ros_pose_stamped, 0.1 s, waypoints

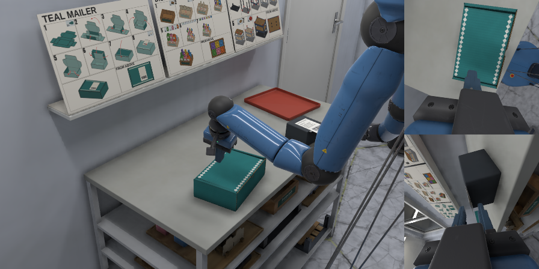R 395 -424 76, 92 39 -9, -11 2 -99, 30. L 530 137 161, 20 -28 -94, -97 -17 -16, 0. Base. Camera -114 1023 840, 55 -68 -48, -78 -63 0
right_pose: {position: {x: 0.3949, y: -0.4242, z: 0.0760}, orientation: {x: -0.604, y: 0.424, z: -0.356, w: 0.573}}
right_gripper: {position: 0.0298}
left_pose: {position: {x: 0.5297, y: 0.1374, z: 0.1609}, orientation: {x: 0.744, y: -0.644, z: 0.171, w: 0.040}}
left_gripper: {position: 0.0000}
base: {forward: 0.0000, left: 0.0000, turn_left: 0.000}

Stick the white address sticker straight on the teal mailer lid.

right_pose: {position: {x: 0.4033, y: -0.4201, z: 0.0757}, orientation: {x: -0.605, y: 0.429, z: -0.352, w: 0.571}}
left_pose: {position: {x: 0.5300, y: 0.1374, z: 0.1600}, orientation: {x: 0.742, y: -0.648, z: 0.167, w: 0.044}}
base: {forward: 0.0000, left: 0.0002, turn_left: 0.000}
